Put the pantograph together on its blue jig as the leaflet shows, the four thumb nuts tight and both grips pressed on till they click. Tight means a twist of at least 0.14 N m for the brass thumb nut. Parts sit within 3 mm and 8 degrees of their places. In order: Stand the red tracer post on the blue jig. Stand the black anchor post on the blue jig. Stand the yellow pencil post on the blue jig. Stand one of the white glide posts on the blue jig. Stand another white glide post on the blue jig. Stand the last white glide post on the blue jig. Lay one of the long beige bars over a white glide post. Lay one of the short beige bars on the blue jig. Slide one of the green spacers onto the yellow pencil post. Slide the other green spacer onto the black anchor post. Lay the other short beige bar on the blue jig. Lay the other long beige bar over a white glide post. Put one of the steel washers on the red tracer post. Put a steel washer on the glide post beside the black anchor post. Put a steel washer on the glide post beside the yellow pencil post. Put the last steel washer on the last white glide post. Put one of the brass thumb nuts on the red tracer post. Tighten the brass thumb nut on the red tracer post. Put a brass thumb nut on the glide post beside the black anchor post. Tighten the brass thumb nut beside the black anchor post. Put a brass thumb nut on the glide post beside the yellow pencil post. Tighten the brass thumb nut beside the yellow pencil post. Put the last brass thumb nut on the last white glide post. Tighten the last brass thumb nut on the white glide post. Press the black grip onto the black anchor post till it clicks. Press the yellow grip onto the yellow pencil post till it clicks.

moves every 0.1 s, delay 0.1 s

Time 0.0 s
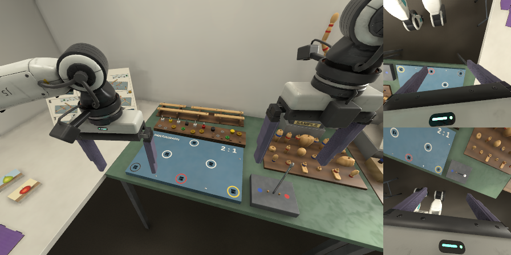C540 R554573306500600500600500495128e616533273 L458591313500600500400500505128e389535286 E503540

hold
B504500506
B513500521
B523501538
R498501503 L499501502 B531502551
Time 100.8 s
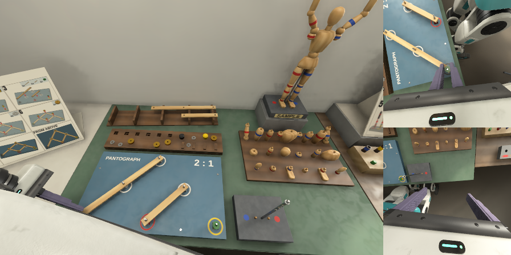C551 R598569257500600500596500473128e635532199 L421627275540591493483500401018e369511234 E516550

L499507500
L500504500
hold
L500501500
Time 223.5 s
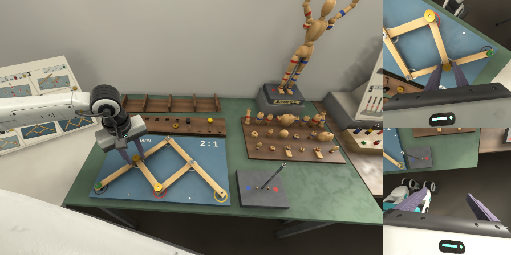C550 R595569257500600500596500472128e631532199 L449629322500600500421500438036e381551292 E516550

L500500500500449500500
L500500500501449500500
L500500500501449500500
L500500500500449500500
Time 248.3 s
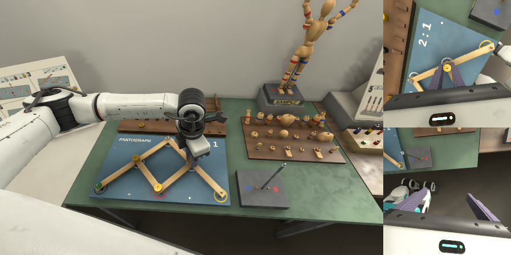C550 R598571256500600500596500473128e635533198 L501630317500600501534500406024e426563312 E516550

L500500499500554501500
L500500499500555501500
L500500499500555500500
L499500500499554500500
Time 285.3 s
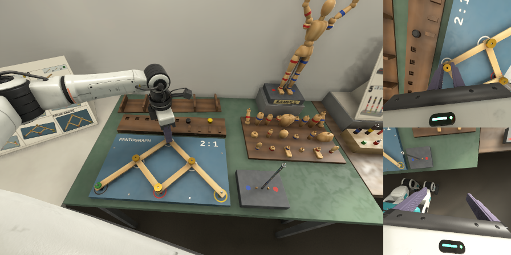C550 R595569257500600500596500472128e631532199 L475629345500600500524500403023e408553312 E516550

L500500500500554501500
L500500500500554501500
L500500500500555500500
L499500500500555500500
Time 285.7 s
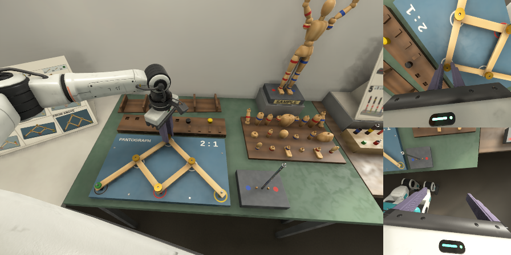C550 R595569257500600500596500472128e631532198 L475629345500600500444500417023e408551313 E516550

L500500500500554500500
L500500500500554501500e501493502
L500500500500555501500
L500500500500555500500
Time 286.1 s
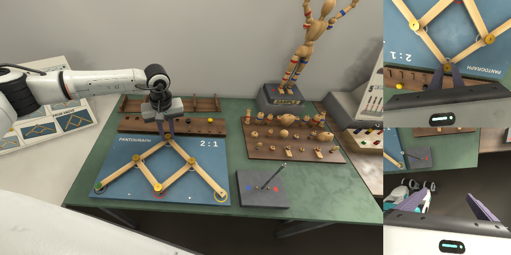C550 R595569257500600500596500472128e631532199 L475629345500600500401500486023e408549313 E516550

L500500500500554500500
L500500500500554500500
L500500500500555501500
L500500500500542501500
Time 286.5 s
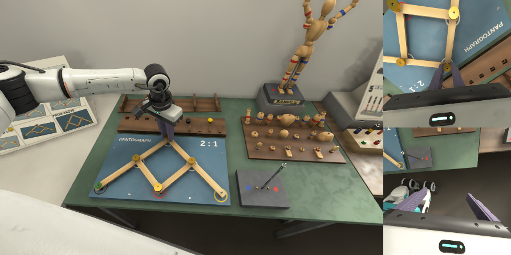C550 R595569257500600500596500472128e631531199 L475629345500600500430500572023e408548314 E516550

L500500500500520500500
hold
hold
hold
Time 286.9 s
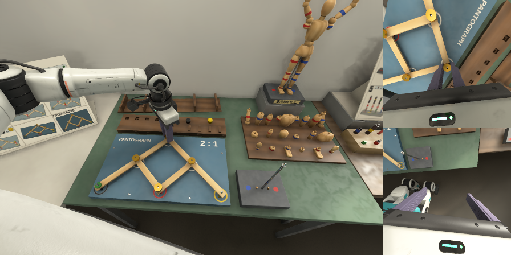C550 R595569257500600500596500472128e631531199 L475629345500600500444500583023e408547314 E516550

L500500500500500500515
L500500500500500500512
hold
hold
L500500500500489500500
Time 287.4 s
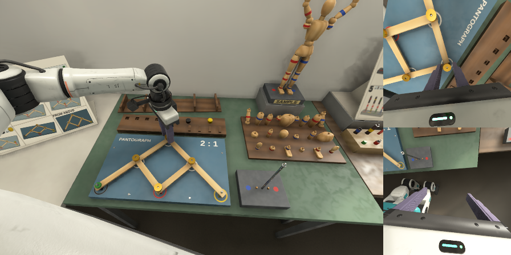C550 R595569257500600500596500472128e631531199 L475629345500600500444500583035e408547314 E516550

L500500500500468500500
L500500500500452500500
L500500500500446500500
L499500500500445500500e500500500
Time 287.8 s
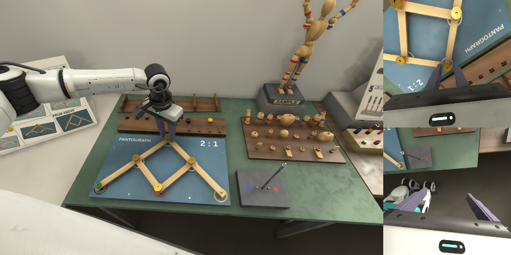C550 R595569257500600500596500472128e631531199 L475629345500600500406500533035e408549313 E516550

L500500500500446500500
L500499500500446500500
L500500500500445500500
L500500500500445500500
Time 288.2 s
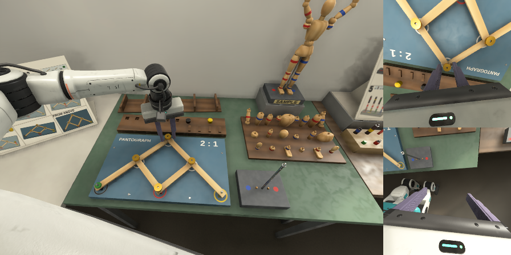C550 R595569257500600500596500472128e631531199 L475629346500600500412500452035e408550313 E516550

L500500500500446500500
L500500500500446500500
L500501500500446500500
L500500500500446500500
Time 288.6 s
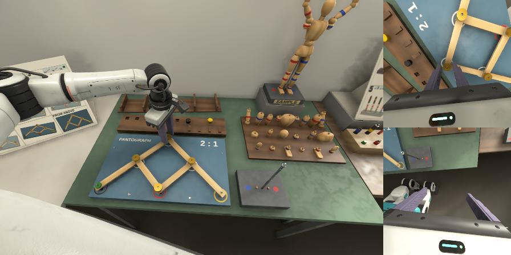C550 R595569257500600500596500472128e631531199 L475629345500600500467500406035e408551313 E516550

L500500500500445500500
L500500500501445500500e499501499
L500500500501446500500
L500500500500446500500
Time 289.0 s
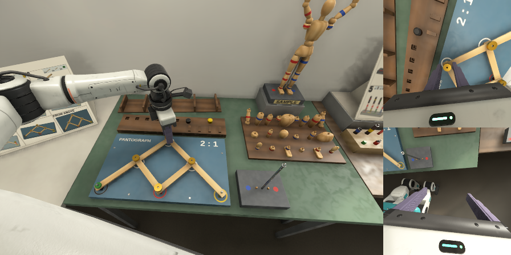C550 R595569257500600500596500472128e631531198 L475629345500600500556500417035e408553312 E516550

L500500500500446500500
L500500500500445500500
L500500500500445500500
L500500500500446500500
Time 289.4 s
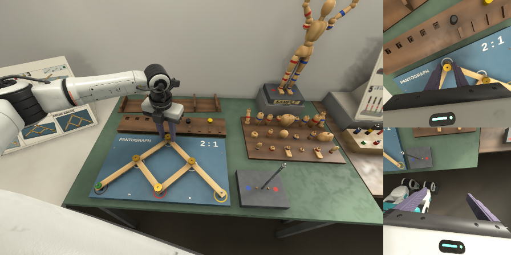C550 R598571256500600500596500473128e635533198 L478630343500600500597500478035e411556309 E516550

L500500500500446500500
L500500500501446500500
L500501500500446500500e500501500
L500500500500445500500
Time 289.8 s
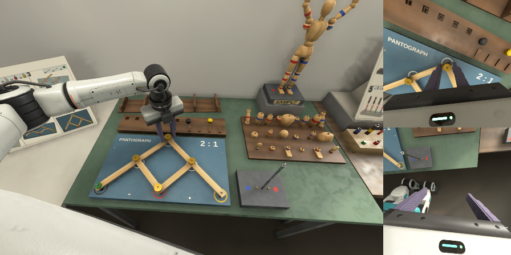C550 R598571256500600500596500473128e635533198 L478630343500600500582500557035e411559308 E516550

L500499500500445500500
L500500500500446500500
L500500500500446500500
L500500500500456500500
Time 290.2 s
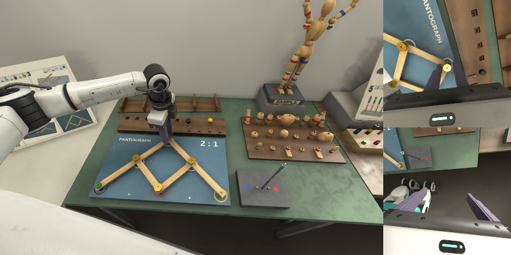C550 R595569257500600500596500472128e631532199 L475629346500600500514500599035e408559311 E516550

L500500500500478500500
hold
hold
L500500500500500500465
hold
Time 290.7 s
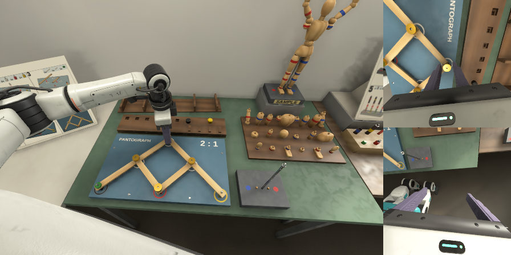C550 R595569257500600500596500472128e631531199 L475629345500600500484500599035e408560310 E516550

hold
hold
L500500500
hold
L500500500500511500500
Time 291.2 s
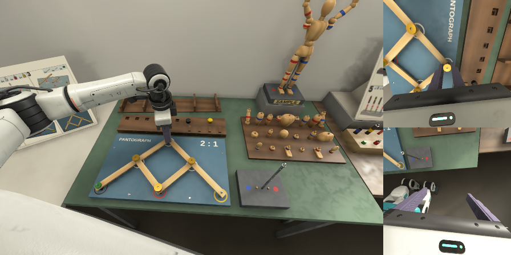C550 R595569257500600500596500472128e631531199 L475629345500600500484500599024e408560310 E516550

L500500500500533500500
L500500500500548500500
L500500500500553500500
L500500500500554501500
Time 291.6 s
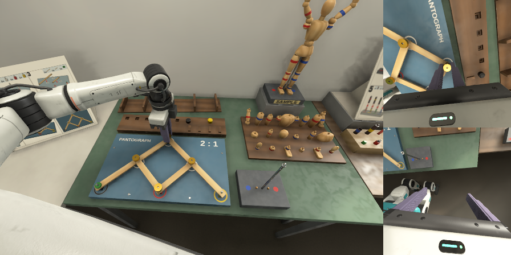C550 R595569257500600500596500472128e631531199 L475629345500600500526500596024e408559311 E516550

L500500500500555501500
L500500500500555500500
L500500500500554500500
L500500499500554500500
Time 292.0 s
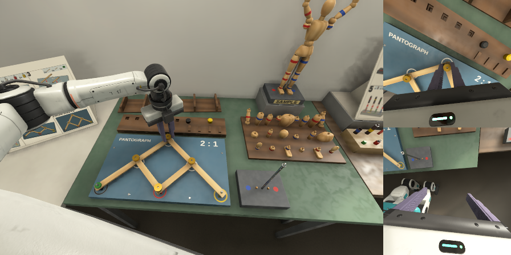C550 R595569257500600500596500472128e631532199 L475629346500600500594500535024e408556311 E516550

L500500499500555500500
L499500500500555500500e500493502
L499500500499554501500
L499500500499554501500
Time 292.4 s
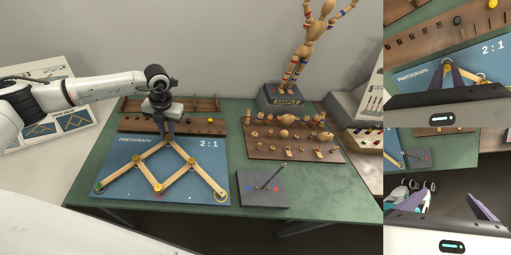C550 R595569257500600500596500472128e631531199 L475629345500600500589500454024e408554312 E516550

L499500500500554500500
L499500500500554500500
L499500500500555500500
L499500500500555501500
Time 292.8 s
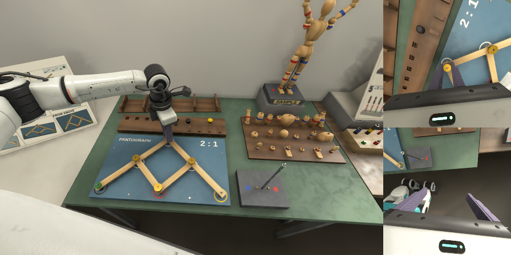C550 R595569257500600500596500472128e631532199 L475629345500600500536500407024e408553312 E516550

L499500500500554501500
L500500500500554500500
L500500500500555500500e501493502
L500500500500555500500
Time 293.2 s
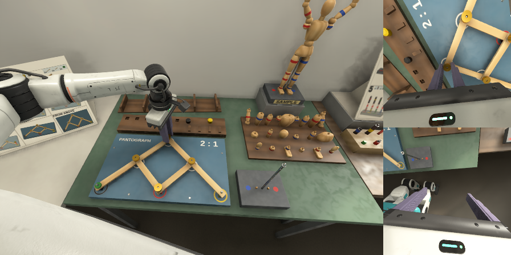C550 R595569257500600500596500472128e631532199 L475629345500600500455500411024e408551313 E516550

L500500500500554501500
L500500500500554501500
L500500500500555500500
L500500500500555500500
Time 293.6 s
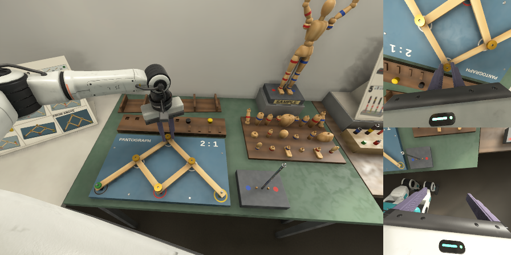C550 R595569257500600500596500472128e631532198 L475629345500600500401500484024e408549313 E516550

L500500500500554500500
L500500500500554501500
L500500500500555501500
L500500500500544500500
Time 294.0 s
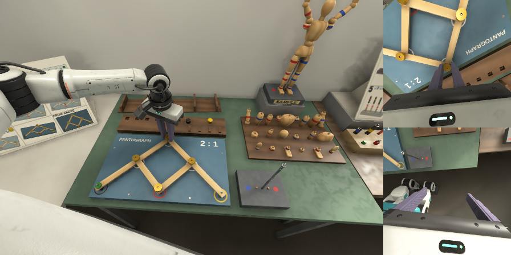C550 R595569257500600500596500472128e631532198 L475629345500600500416500554024e408548314 E516550

L500500500500522500500
hold
hold
L500500500500500500515
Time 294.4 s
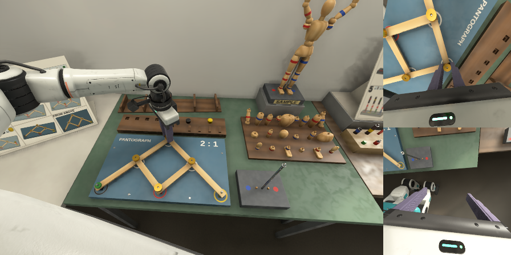C550 R595569257500600500596500472128e631532198 L475629345500600500444500583024e408548314 E516550

L500500500500500500512
hold
hold
L500500500500498500500
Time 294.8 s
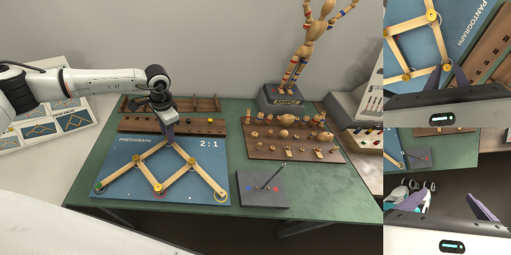C550 R595569257500600500596500472128e631532198 L475629345500600500444500583036e408548314 E516550

L500500500500479500500
L500500500500457500500
L500500500500448500500e500500500
L499501500500446500500
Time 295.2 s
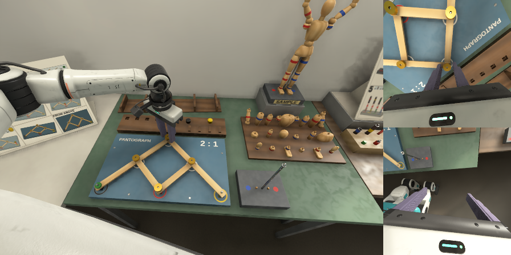C550 R595569257500600500596500472128e631532199 L475629345500600500409500543036e408548314 E516550

L500500500500446500500
L500500500500446500500
L500500500500445500500
L500500500500445499500
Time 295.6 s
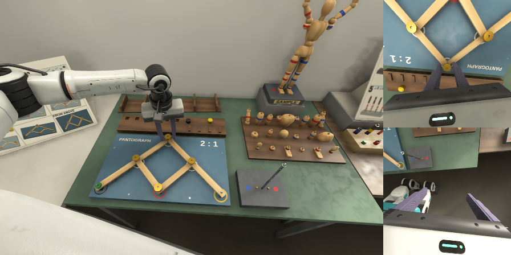C550 R595569257500600500596500472128e631532198 L475629345499600500408499461036e408550313 E516550

L500500500500446499500
L500500500500446500500
L500500500500446500500e500501500
L500500500500446500500
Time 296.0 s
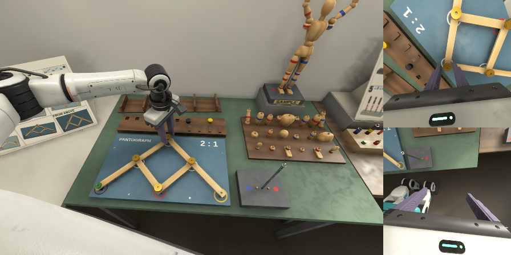C550 R595569257500600500596500472128e631532199 L475629345500600500457500410036e408551313 E516550

L500500500500446500500
L500500500500445500500
L500500500500445500500
L500500500500446500500
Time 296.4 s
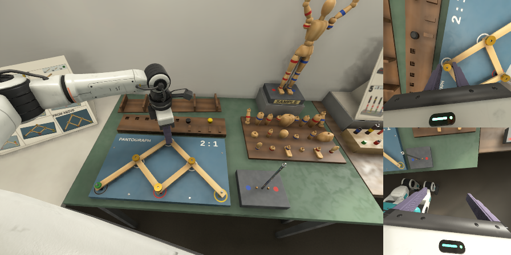C550 R595569257500600500596500472128e631531199 L475629345500600500538500408036e408552313 E516550

L500500500500446500500
L500500500501446500500
L500500500501446500500
L500500500500446500500e500502499
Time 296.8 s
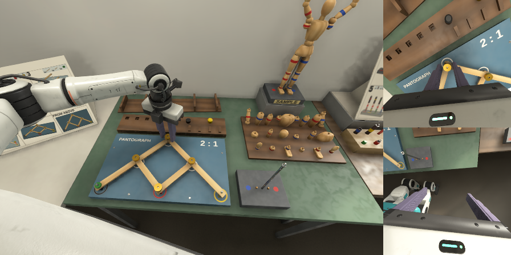C550 R595569257500600500596500472128e631531199 L475629345500600500594500466036e408554312 E516550

L500500500500446500500
L500500500500445500500
L500500500500445500500
L500500500500446500500
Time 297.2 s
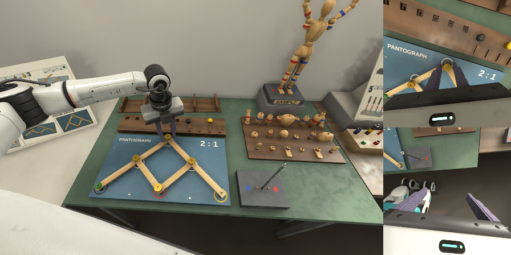C550 R598571256500600500596500473128e635533198 L478630343500600500588500548036e411558309 E516550

L500500500500446500500
L500501500500446500500
L500501500500446500500e501503500
L500500500500448500500
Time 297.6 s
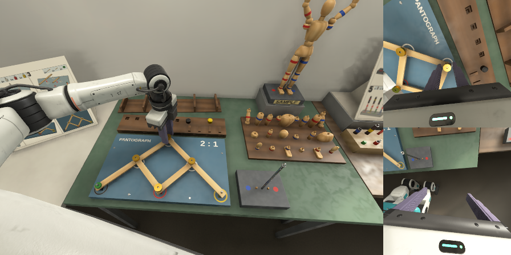C550 R598571256500600500596500473128e635533198 L478630343500600500524500597036e411561308 E516550

L500499500500466500500
hold
hold
L500501500500500500464
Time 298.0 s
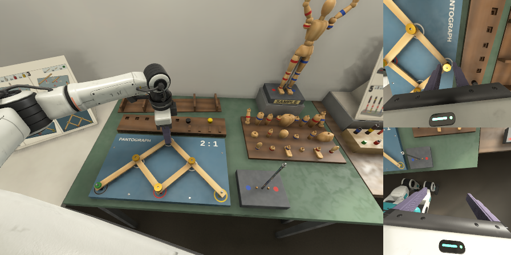C550 R595569257500600500596500472128e631531199 L475629346500600500485500599036e408560311 E516550

hold
hold
hold
hold
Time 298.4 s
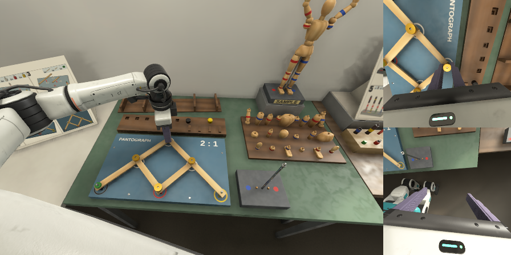C550 R595569257500600500596500472128e631531199 L475629346500600500484500599024e408560310 E516550

hold
L500500500500503500500
L500500500500521500500
L500500500500542500500
L500500500500552500500
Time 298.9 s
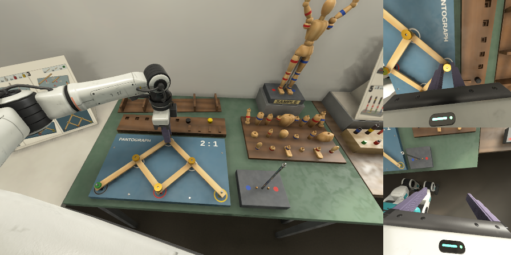C550 R595569257500600500596500472128e631531199 L475629345500600500517500599024e408559311 E516550

L500500500500554500500
L500500500500555500500
L500500500500555500500
L500500500500554501500
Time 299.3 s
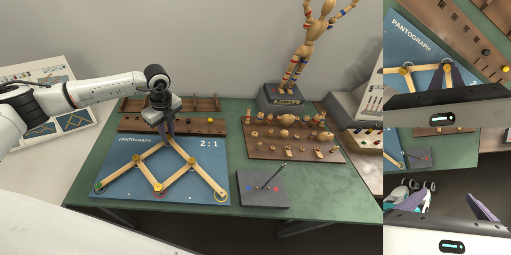C550 R595569257500600500596500472128e631531199 L475629346500600500579500562024e408557311 E516550

L499500500500554501500
L499500500500554500500
L499500500500554500500
L499500500500555500500e500492502
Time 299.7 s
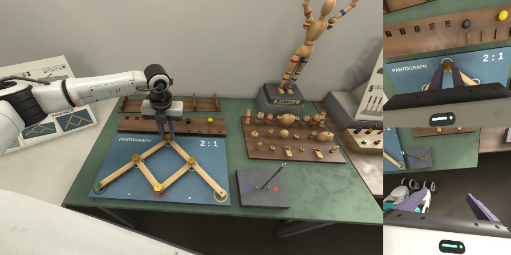C550 R595569257500600500596500472128e631531199 L475629345500600500599500484024e408556312 E516550

L499500500500555501500
L499500500500554501500
L499500500500554501500
L499500500500555500500
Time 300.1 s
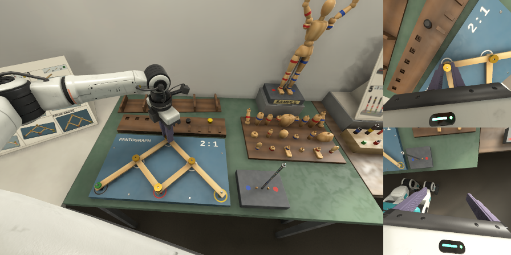C550 R595569257500600500596500472128e631532199 L475629345500600500554500416024e408553312 E516550

L499500500500555500500
L499500500500554501500
L500500500500554501500
L500500500500555500500
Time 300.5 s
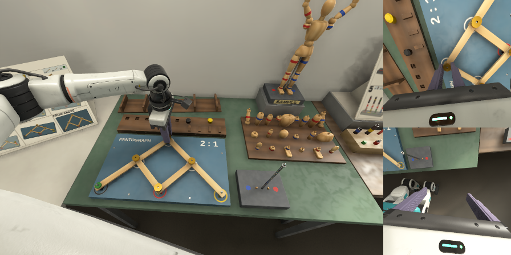C550 R595569257500600500596500472128e631532199 L475629345500600500474500403024e408552313 E516550

L500500500500555500500
L500500500500555500500
L501500500500555500500
L500500500500555501500e501492502
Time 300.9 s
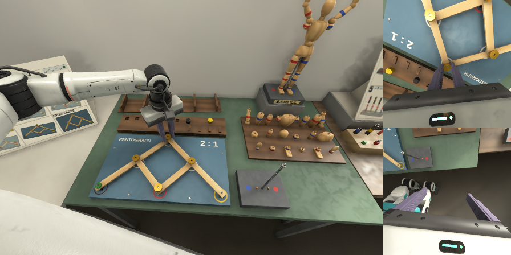C550 R595569257500600500596500472128e631531198 L475629345500600500411500454024e408550313 E516550

L500500500500555501500
L500500499500555500500
L500500500500556500500
L500500500500556500500
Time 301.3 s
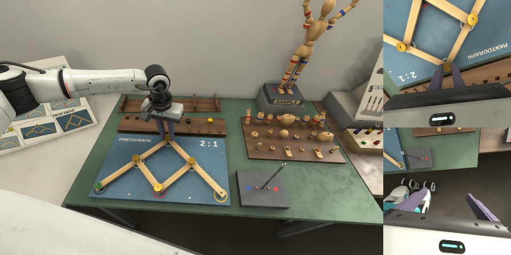C550 R595569257500600500596500472128e631531199 L475629345500600500406500535024e408548314 E516550

L500500500500553501514
L500500500500534500511
L500500500500513500500
hold
